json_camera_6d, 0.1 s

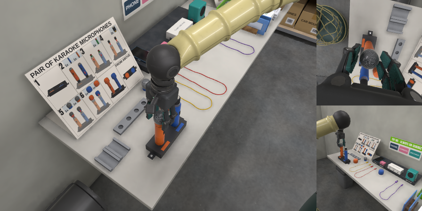R 7 37 765, -3 62 79, -75 -54 39, 54. Base. Camera 815, 1 -62 -79
{"arm": {"position": [0.007, 0.037, 0.765], "rotation": [-0.665, 0.576, -0.475, -0.746, -0.538, 0.392], "gripper": 0.054}, "base": [0.000, 0.000, 0.000]}

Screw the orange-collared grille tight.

{"arm": {"position": [0.007, 0.037, 0.765], "rotation": [-0.272, 0.752, -0.600, -0.962, -0.233, 0.144], "gripper": 0.054}, "base": [0.000, 0.000, 0.000]}
